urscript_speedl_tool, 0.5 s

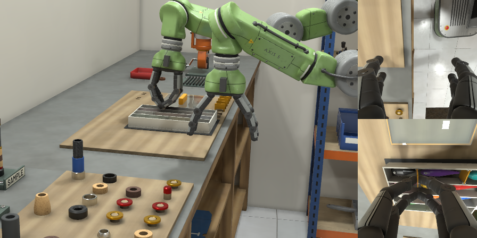R -33 401 1641, -12 98 -14, 98 10 -19, 0, tips 19 -5 147, 18 7 147, -18 5 147, -18 -5 147. L 114 392 1341, 0 100 0, 98 0 -20, 126, tips 18 74 147, 18 -74 147, -18 -74 146, -18 74 147. Base. Camera 1262, 1 26 96, 100 -3 0

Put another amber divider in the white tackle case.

speedl(in_tool([0.001, -0.004, 0.003, -0.14, -0.01, 0.02]), a=5) # right
rq_move(254) # right
set_thumb([0.000, 0.000, 0.000]) # right
set_index([0.000, 0.000, 0.000]) # right
set_middle([0.000, 0.000, 0.000]) # right
set_ring([0.000, 0.000, 0.000]) # right
speedl(in_tool([0.000, 0.000, 0.000, 0.00, 0.00, 0.00]), a=5) # left
rq_move(0) # left
set_thumb([0.000, 0.000, 0.000]) # left
set_index([0.000, 0.000, 0.000]) # left
set_middle([0.000, 0.000, 0.000]) # left
set_ring([0.000, 0.000, 0.000]) # left
set_base([0.000, 0.000, 0.000])
